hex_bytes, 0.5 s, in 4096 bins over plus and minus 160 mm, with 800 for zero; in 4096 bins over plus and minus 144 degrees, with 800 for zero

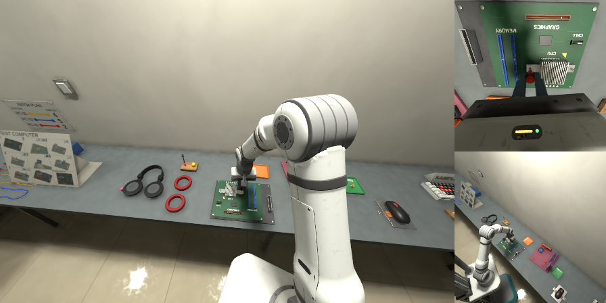R 75 648 443, 0 100 1, -100 0 0, 17. Head 24 43. Camera 735, 0 68 73, 100 0 0

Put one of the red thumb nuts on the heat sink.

8167F18CD7F9807800FF4800800
